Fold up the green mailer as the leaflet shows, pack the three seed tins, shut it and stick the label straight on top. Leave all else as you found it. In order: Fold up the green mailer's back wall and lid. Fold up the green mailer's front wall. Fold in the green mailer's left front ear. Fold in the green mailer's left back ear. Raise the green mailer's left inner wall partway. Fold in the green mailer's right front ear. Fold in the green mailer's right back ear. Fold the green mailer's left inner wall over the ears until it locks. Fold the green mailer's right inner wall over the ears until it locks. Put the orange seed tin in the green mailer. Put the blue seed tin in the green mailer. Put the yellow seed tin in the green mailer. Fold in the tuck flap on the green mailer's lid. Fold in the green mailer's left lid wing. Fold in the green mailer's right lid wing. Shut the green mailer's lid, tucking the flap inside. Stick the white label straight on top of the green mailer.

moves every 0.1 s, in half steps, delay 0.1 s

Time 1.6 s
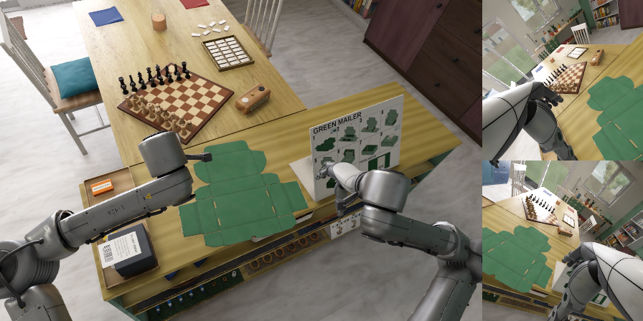C555 R567685353500600500477500597104t509490633i525612635m507613635r489613631e645684308 L463676366500600500523500403104t509510633i525388635m506387635r489387631e401656291

R498452496e498456502 L498452496e500456500
R500454496e498458502 L498454498e502458502
R500456496e498462502 L498458498e502462502
R498458498e496462502 L498458498e502462502
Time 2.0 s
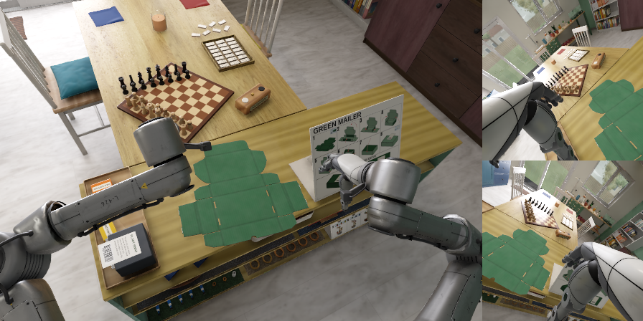C555 R567676353500600500477500597104t509490633i525612635m507613635r489613631e645674308 L463666366500600500523500403104t509510633i525388635m506387635r489387631e401647291

R498458498e498462502 L500458496e500460502
R498454498e498458502 L500454496e502458502
R500454496e498458502 L498456496e502460502
R498456496e496460502 L498456498e502462502
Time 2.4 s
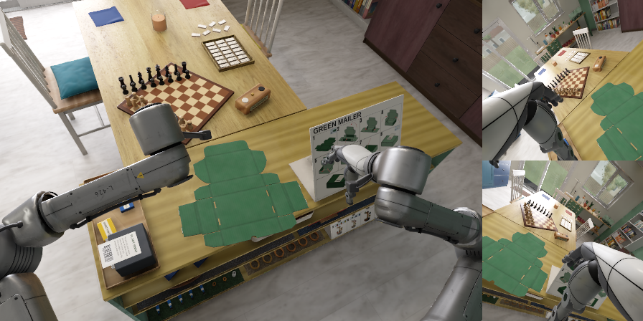C555 R567666353500600500477500597104t509490633i525612635m507613635r489613631e645665308 L463656366500600500523500403104t509510633i525388635m506387635r489387631e401638291

R498454496e496460504 L498454498e502458502
R498454498e496460504 L498456498e502458502
R500456498e498462502 L498458496e500462502
R500456496e498458502 L498456496e500460502
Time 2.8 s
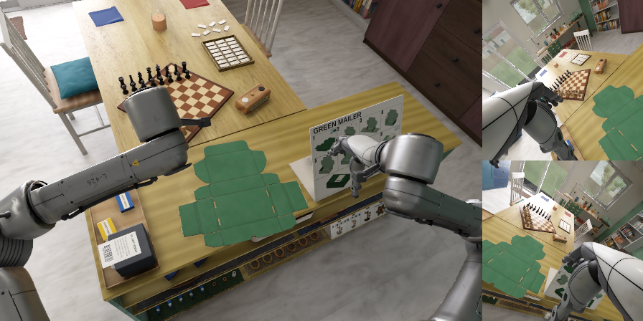C555 R567658353500600500477500597104t509490633i525612635m507613635r489613631e645656308 L463648366500600500523500403104t509510633i525388635m506387635r489387631e401629291

R498454496e498458502 L500454496e502458502
R498452496e496458504 L500454496e502458502
R498454498e496458504 L498454498e502458502
R498456498e498460502 L498456498e502460502
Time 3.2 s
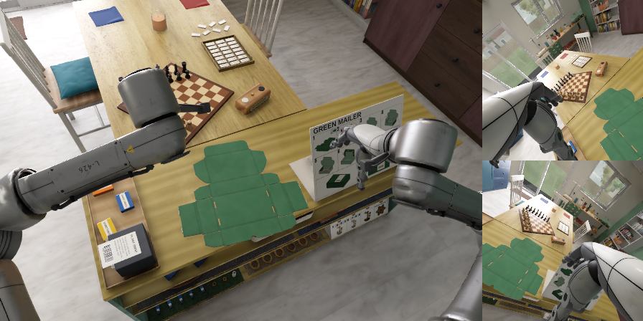C555 R567647353500600500477500597104t509490633i525612635m507613635r489613631e645647308 L463638366500600500523500403104t509510633i525388635m506387635r489387631e400620291

R500456498e498460502 L498456496e502460502
R500458496e498462502 L500458496e502462502
R498460496e496464502 L498460496e502464502
R498456496e496462504 L498458496e502462502
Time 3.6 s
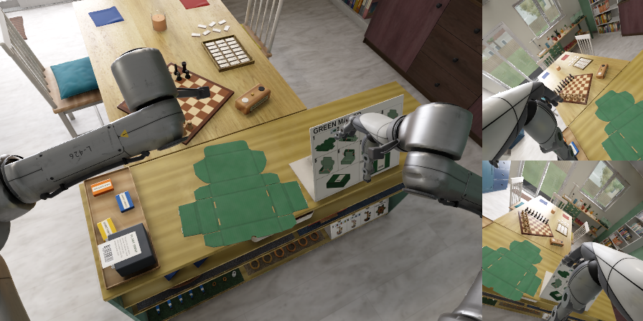C555 R567639353500600500477500597104t509490633i525612635m507613635r489613631e645638308 L463630366500600500523500403104t509510633i525388635m506387635r489387631e401611291

R498460496e496464502 L498460498e502464502
R498458496e498464502 L498460498e502462502
R498456498e496460502 L498456496e502460502
R498458498e498460502 L498458496e500460502
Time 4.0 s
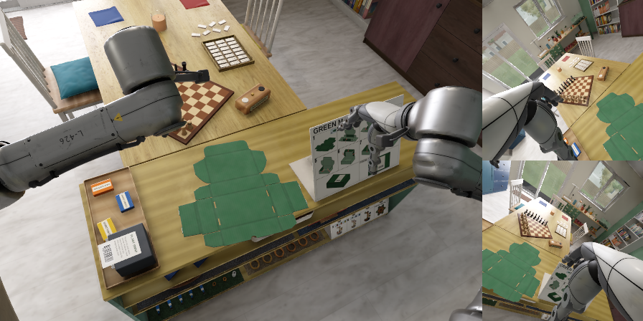C555 R567631353500600500477500597104t509490633i525612635m507613635r489613631e645630308 L463621366500600500523500403104t509510633i525388635m506387635r489387631e400603291

R498464496e500464500 L498464496e500462502
R498472496e498474500 L500472496e500472502
R500478496e498484502 L498480496e502480502
R500486496e496494504 L498488498
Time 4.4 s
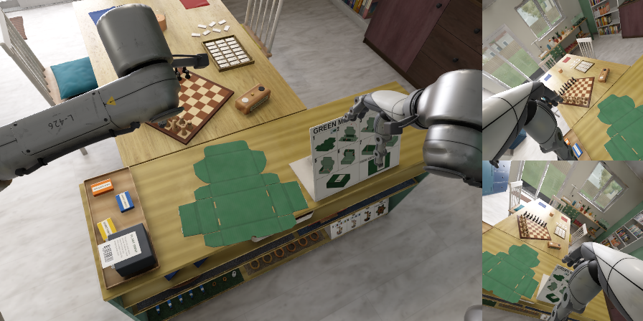C555 R567624353500600500477500597104t509490633i525612635m507613635r489613631e645622308 L463615366500600500523500403104t509510633i525388635m506387635r489387631e400595290

Re496498504 L498492498
R498496498
hold
hold
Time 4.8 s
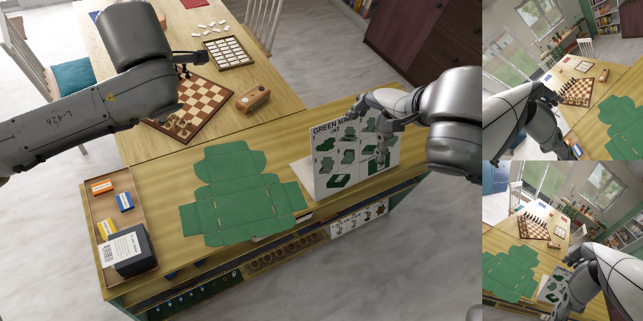C555 R567623353500600500477500597104t509490633i525612635m507613635r489613631e645621308 L463614366500600500523500403104t509510633i525388635m506387635r489387631e400593290

R498496496
E507512
L498498496 E521538
E539569
E551590
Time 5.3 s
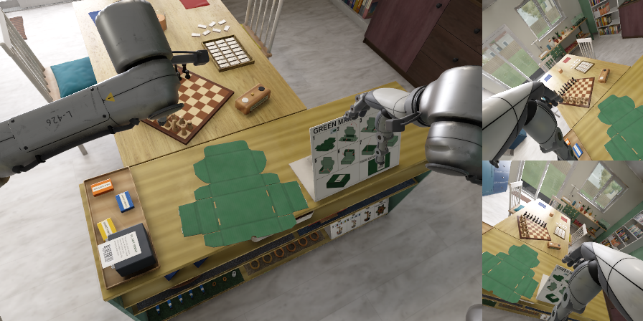C555 R567623353500600500477500597104t509490633i525612635m507613635r489613631e645621308 L463614366500600500523500403104t509510633i525388635m506387635r489387631e400593290

E551590
E539568
hold
hold
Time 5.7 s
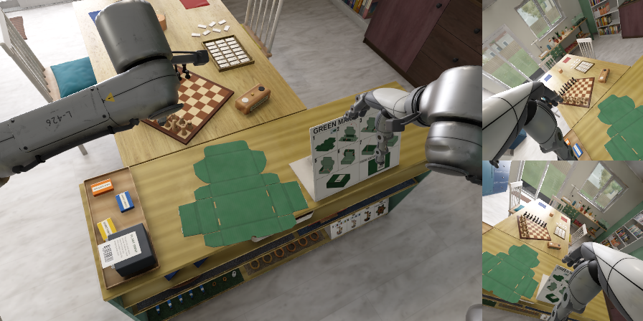C555 R567623353500600500477500597104t509490633i525612635m507613635r489613631e645621308 L463614366500600500523500403104t509510633i525388635m506387635r489387631e400593290

hold
hold
hold
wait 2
B502497502
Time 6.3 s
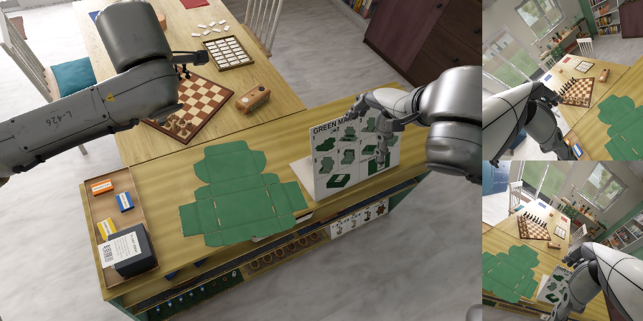C555 R567623353500600500477500597104t509490633i525612635m507613635r489613631e645621308 L463614366500600500523500403104t509510633i525388635m506387635r489387631e400593290

B507489507
B514477514
B522466520
B528457526
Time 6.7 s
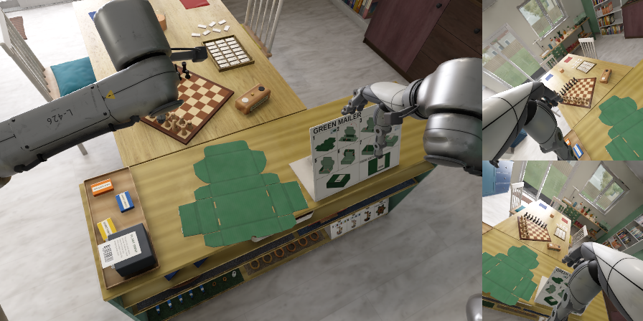C555 R567622358500600500475500597104t509490633i525612635m507613635r489613631e647621314 L462613368500600500526500403104t509510633i525388635m506387635r489387631e402593292

B532450530
B534447532
B536446533
B535448533
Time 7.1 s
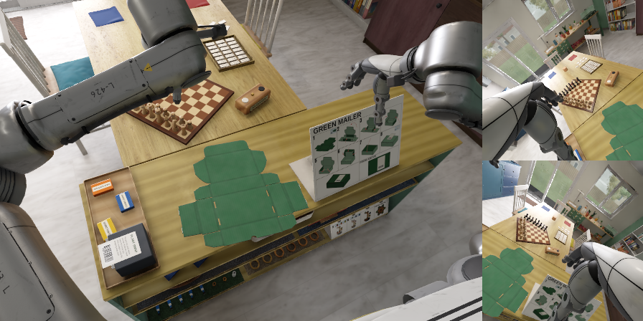C555 R572623381500600500466500594104t509490633i525612635m507613635r489613631e653621341 L467614383500600500534500406104t509510633i525388635m506387635r489387631e412593299

B532451530
B526458525
B521467520
B514478514
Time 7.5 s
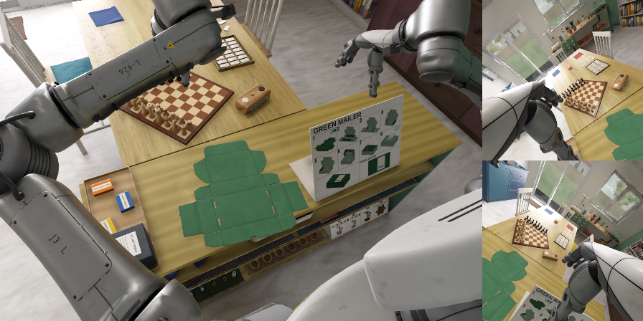C555 R573624402500600499459501591104t509490633i525612635m507613635r489613631e658621370 L469614395500600500542500409104t509510633i525388635m506387635r489387631e421593306

B507489507
hold
hold
hold
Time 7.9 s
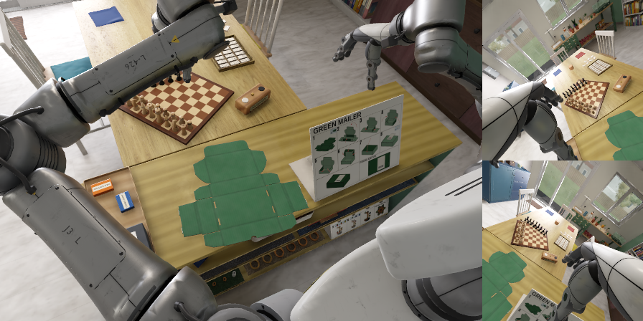C555 R573623406500600500457500590104t509490633i525612635m507613635r489613631e658621379 L468614396500600500543500410104t509510633i525388635m506387635r489387631e423593308

hold
hold
hold
hold
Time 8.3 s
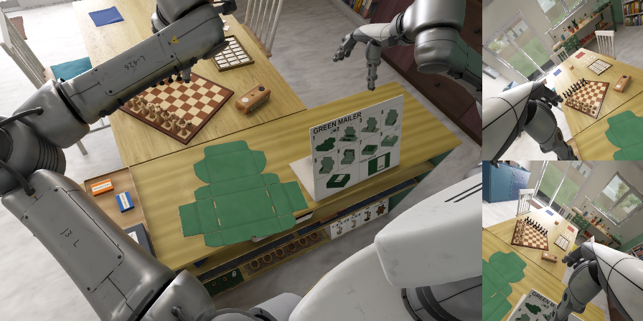C555 R573623406500600500457500590104t509490633i525612635m507613635r489613631e659621378 L468614396500600500543500410104t509510633i525388635m506387635r489387631e423593309

hold
hold
Li499500500m500504500
Li497500500m499525496r499517501
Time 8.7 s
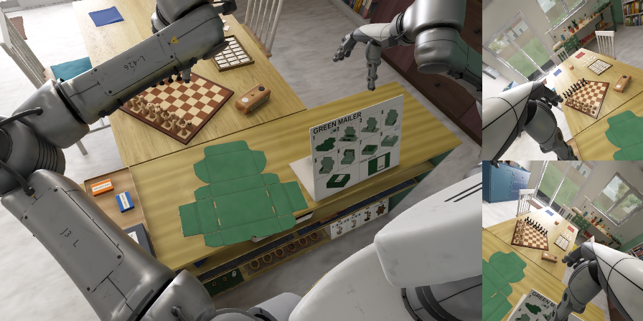C555 R573623405500600500457500590104t509490633i525612635m507613635r489613631e659621378 L468614396500600500543500410104t509510633i525388635m506387635r489387631e423593309

Li494500500m499554477r499546491
Li493500500m500557458r500566460
Lm501537454r501551443
Lm501514471r502523451
